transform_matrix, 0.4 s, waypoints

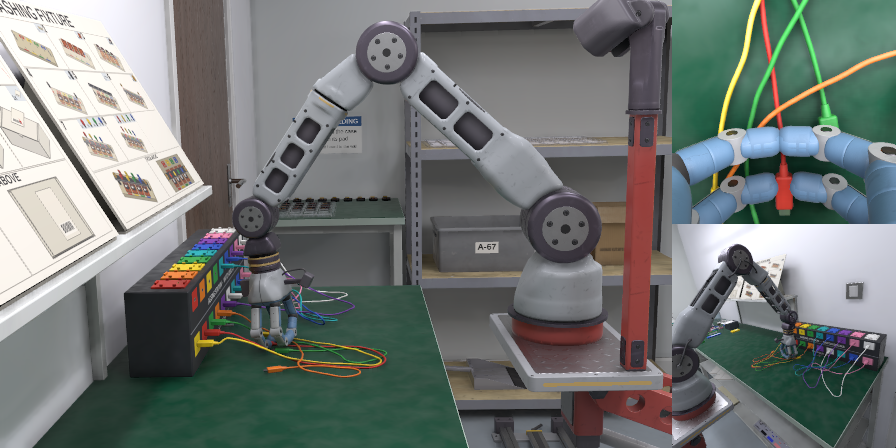R 794 -40 0, -14 4 -99, 24 97 0, 0, tips 18 -8 128, 18 3 127, -18 11 131, -18 -12 130. Base. Camera 657 1373 476, 2 -99 -17, -100 -1 -2
matrix: -0.960 0.244 -0.137 0.794 0.241 0.970 0.039 -0.040 0.142 0.005 -0.990 0.000; gripper: 0.000; thumb: 0.018 -0.008 0.128; index: 0.018 0.003 0.127; middle: -0.018 0.011 0.131; ring: -0.018 -0.012 0.130
base: 0.000 0.000 0.000

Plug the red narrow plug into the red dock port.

matrix: -0.969 0.244 -0.048 0.813 0.244 0.970 0.018 -0.047 0.051 0.005 -0.999 -0.002; gripper: 0.005; thumb: 0.018 -0.011 0.131; index: 0.018 0.010 0.131; ring: -0.018 -0.010 0.131
